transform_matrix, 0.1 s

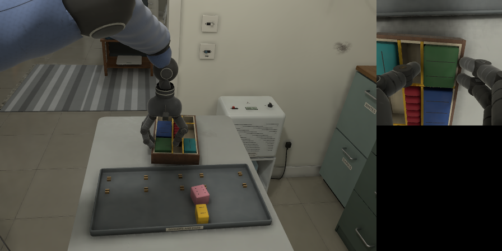R 799 33 64, 0 1 -100, -96 27 0, 62, tips 0 -42 177, 15 42 178, -15 41 178. Base. Camera 574 -820 677, 29 80 -53, 95 -31 6
matrix: -0.271 -0.963 -0.001 0.799 -0.963 0.271 0.005 0.033 -0.005 0.003 -1.000 0.064; gripper: 0.062; thumb: 0.000 -0.042 0.177; index: 0.015 0.042 0.178; middle: -0.015 0.041 0.178
base: 0.000 0.000 0.000

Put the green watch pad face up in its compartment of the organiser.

matrix: -0.271 -0.963 0.001 0.799 -0.963 0.271 0.005 0.033 -0.005 0.000 -1.000 0.064; gripper: 0.063; thumb: 0.000 -0.043 0.177; middle: -0.015 0.042 0.178
